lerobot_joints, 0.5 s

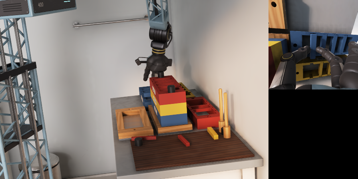R joints 2 81 40 107 -78 32 -26, 468 340 77, -21 12 -97, -41 89 20, 16, tips 0 -20 176, 30 115 164, 0 19 178, -30 115 165. Torso joints 819. Base. Camera 1041 -1423 537, -35 91 -24, 94 33 -9
{"j1.pos": 2.0, "j2.pos": 81.5, "j3.pos": 40.5, "j4.pos": 107.3, "j5.pos": -78.2, "j6.pos": 31.7, "j7.pos": -26.4, "grip.pos": 11, "thumb_x.pos": 0.0, "thumb_y.pos": -20.5, "thumb_z.pos": 175.6, "index_x.pos": 30.3, "index_y.pos": 115.5, "index_z.pos": 164.4, "middle_x.pos": 0.0, "middle_y.pos": 19.1, "middle_z.pos": 178.2, "ring_x.pos": -30.3, "ring_y.pos": 115.1, "ring_z.pos": 164.8, "t1.pos": 819.4, "forward.pos": 0.0, "left.pos": 0.0, "turn_left.pos": 0.0}

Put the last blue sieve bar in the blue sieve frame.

{"j1.pos": 4.2, "j2.pos": 82.7, "j3.pos": 41.3, "j4.pos": 107.1, "j5.pos": -76.9, "j6.pos": 30.7, "j7.pos": -29.3, "grip.pos": 1, "thumb_x.pos": 0.0, "thumb_y.pos": -18.1, "thumb_z.pos": 174.9, "index_x.pos": 30.3, "index_y.pos": 115.3, "index_z.pos": 164.5, "middle_x.pos": 0.0, "middle_y.pos": 15.3, "middle_z.pos": 177.2, "ring_x.pos": -30.3, "ring_y.pos": 115.0, "ring_z.pos": 164.9, "t1.pos": 819.1, "forward.pos": 0.1, "left.pos": 0.0, "turn_left.pos": 0.0}
